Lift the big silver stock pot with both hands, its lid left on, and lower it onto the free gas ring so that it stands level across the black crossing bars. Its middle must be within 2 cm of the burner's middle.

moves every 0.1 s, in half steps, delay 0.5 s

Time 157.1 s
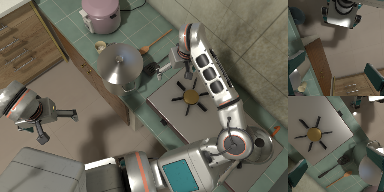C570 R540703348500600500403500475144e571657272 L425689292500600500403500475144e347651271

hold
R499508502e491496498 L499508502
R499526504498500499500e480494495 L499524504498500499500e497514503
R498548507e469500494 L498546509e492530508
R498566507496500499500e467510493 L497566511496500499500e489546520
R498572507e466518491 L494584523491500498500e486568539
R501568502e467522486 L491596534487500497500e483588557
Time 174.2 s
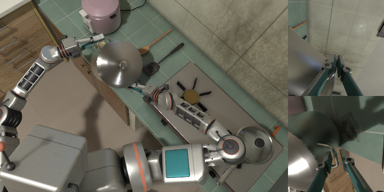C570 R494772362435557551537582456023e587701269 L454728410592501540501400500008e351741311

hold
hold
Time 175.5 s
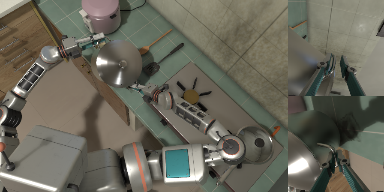C570 R494772362435556550537582456007e587702269 L454728409592501540501400500025e351741311

L500498494537498529500
L500500494537498529500
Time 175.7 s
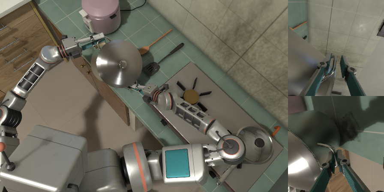C570 R494772362435556551537582457007e587701269 L454728409592501540502400498025e351740311

L500500494537500529500
L500500494537500529500
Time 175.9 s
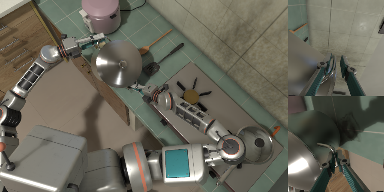C570 R494772362435557551537582456007e586701269 L454728409591503540507401492025e351740312

L502502493532500524500
L501502496524500518500
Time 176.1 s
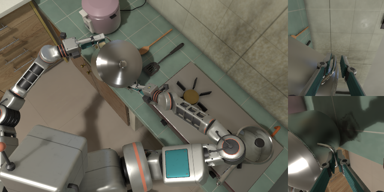C570 R494772362435557551537582456007e586701269 L454728409591506541514403483025e350738311

L501500498514500513500
hold
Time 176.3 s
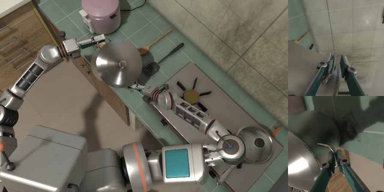C570 R494772362435557551537582456007e586701269 L454728408590509542522406473025e349736311

hold
hold
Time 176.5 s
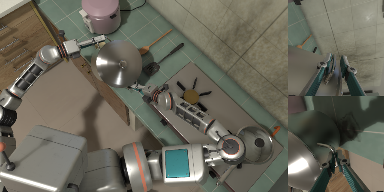C570 R494772362435557551537582456007e586701269 L454728408589511543529411464025e348735311

hold
L500500500500500500475
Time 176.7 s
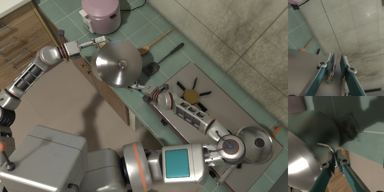C570 R494772362435557551537582456007e586701269 L454728407589513545534416457025e347734311

hold
hold
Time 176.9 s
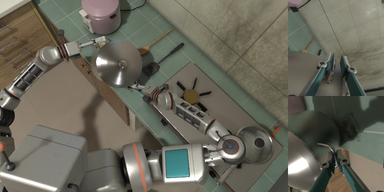C570 R494772362435557551537582456007e586701269 L454728407588514545536419455025e347733311

hold
hold
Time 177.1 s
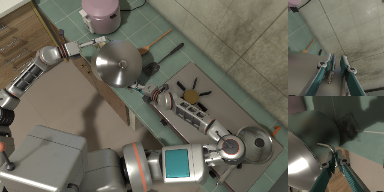C570 R494772362435557551537582456007e586701269 L454728407588515545537419455025e347732311

hold
hold
hold
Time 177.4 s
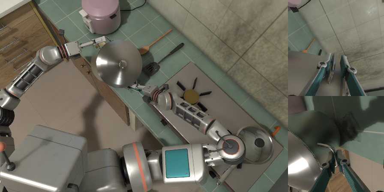C570 R494772362435557551537582456007e586701269 L454728407588515545537419455021e347732311

hold
R501496498 L499496498499500498500
